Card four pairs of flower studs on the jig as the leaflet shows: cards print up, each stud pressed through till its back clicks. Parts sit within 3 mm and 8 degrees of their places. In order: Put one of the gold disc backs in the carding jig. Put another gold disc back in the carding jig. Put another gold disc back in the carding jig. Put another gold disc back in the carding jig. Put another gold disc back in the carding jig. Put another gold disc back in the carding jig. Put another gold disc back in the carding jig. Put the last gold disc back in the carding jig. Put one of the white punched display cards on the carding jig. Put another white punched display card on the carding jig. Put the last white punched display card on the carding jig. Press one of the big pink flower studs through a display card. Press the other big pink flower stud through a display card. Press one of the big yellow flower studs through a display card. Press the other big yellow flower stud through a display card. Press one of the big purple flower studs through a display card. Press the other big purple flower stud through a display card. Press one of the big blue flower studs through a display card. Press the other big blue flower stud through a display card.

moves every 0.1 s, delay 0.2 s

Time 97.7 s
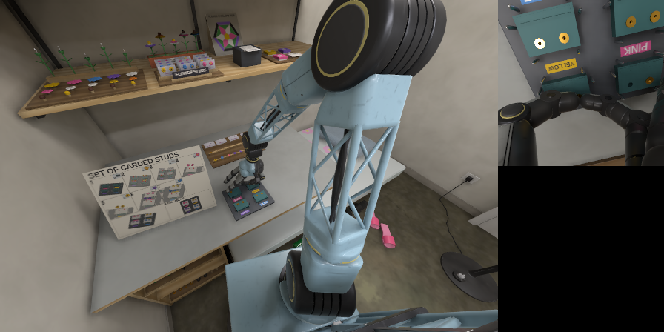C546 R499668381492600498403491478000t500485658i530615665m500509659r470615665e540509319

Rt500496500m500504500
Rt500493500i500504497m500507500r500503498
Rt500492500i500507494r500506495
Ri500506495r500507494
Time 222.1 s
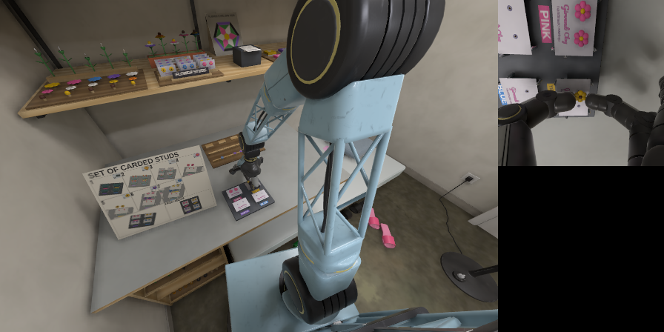C546 R500664382498600506454494589011t500481658i530613666m500516660r470613666e528506308

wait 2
R500501499
hold
R500502500
R500503500
R500503500
R500503500
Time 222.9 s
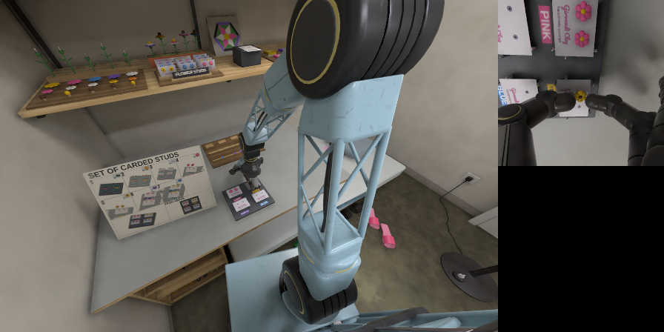C546 R500665382498600506454494589011t500481658i530613666m500516660r470613666e528506309

hold
hold
hold
Rm500496498
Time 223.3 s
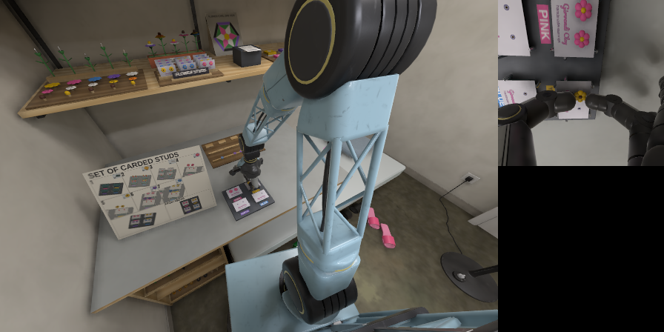C546 R500666382498600506454494589011t500481658i530613666m500516660r470613666e528507310

R500501500t500503499i500495503m500494497r500495504
R500502500i500492505r500492505
R500503500t500504499i500492505m500493497r500492505
R500503500i500492505r500492505
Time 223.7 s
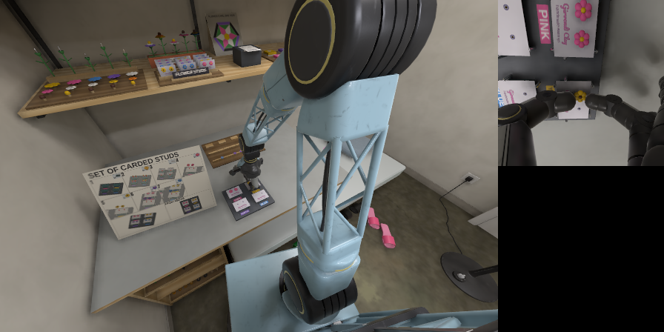C546 R500666382498600506454494589011t500481658i530612666m500515660r470613666e528507310

R500503499i500492505r500492505
R500504499i500492504r500492504
R500505500
R500506500
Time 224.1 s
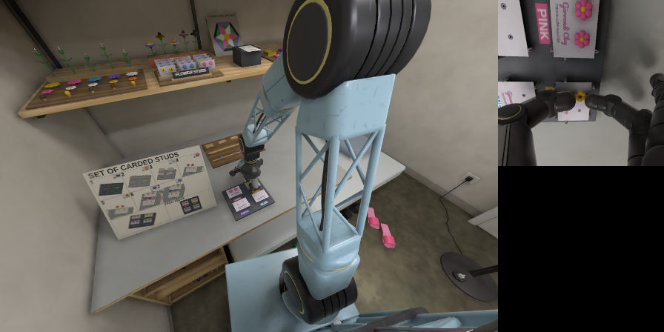C546 R500667382498600506454494589011t500481658i530603673m500515660r470603673e527507311

R500506499i500497501r500497501
R500507499
R500507499
R500500500
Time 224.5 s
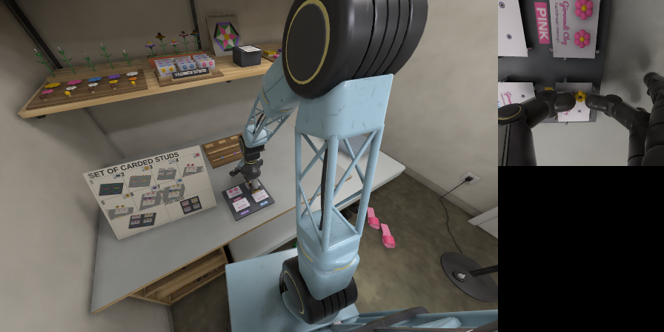C546 R500668382498600506454493589011t500481657i530596676m500516659r470596676e527507312

hold
hold
hold
hold
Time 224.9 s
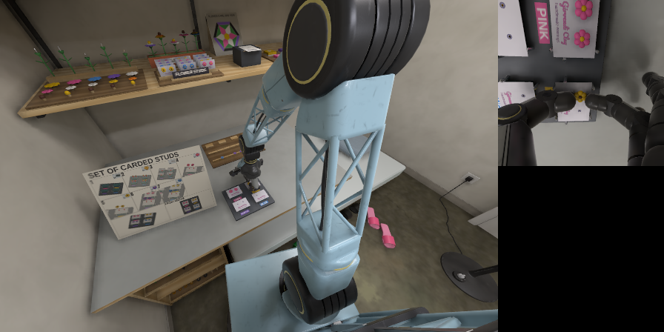C546 R500667382498600506454494589011t500481658i530595676m500516660r470595676e527507311

hold
hold
R500500499m500494497
Rt500502499m500497499
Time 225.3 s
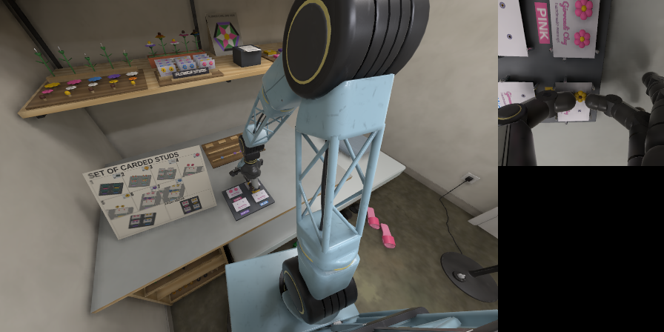C546 R500667382498600506454494589011t500481658i530595676m500516660r470595676e527507311

Rt500499500m500500499
R500500500m500501500
Rt500498500
Rm500502500
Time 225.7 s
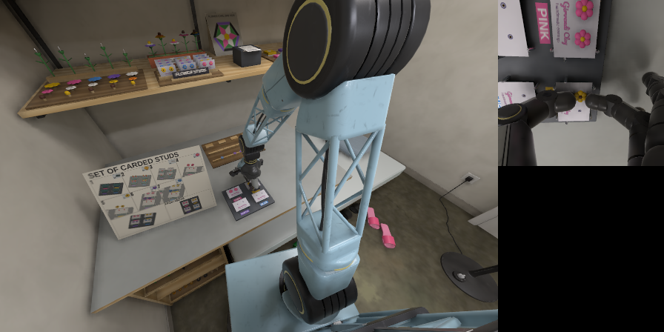C546 R500667382498600506454494589011t500481658i530595676m500516660r470595676e527507311

Rt500497500i500512494m500504500r500512494
Rt500498500i500520489r500520489
Ri500520488r500520488
R500499500i500517488r500516489
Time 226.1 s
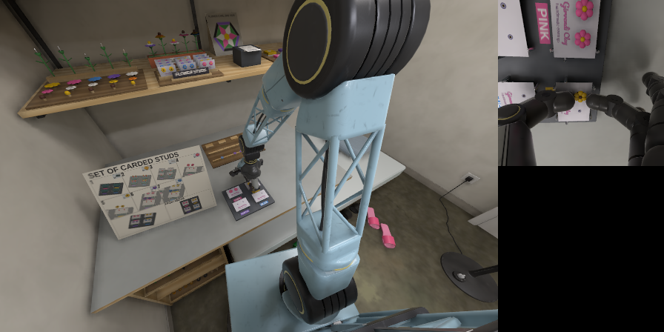C546 R500667382498600506454494589016t500479658i530600674m500518660r470600674e527507311

R500496500i500512491r500512491
R500490500i500508493r500509493
R501485506i500505496
R503483514r500502498
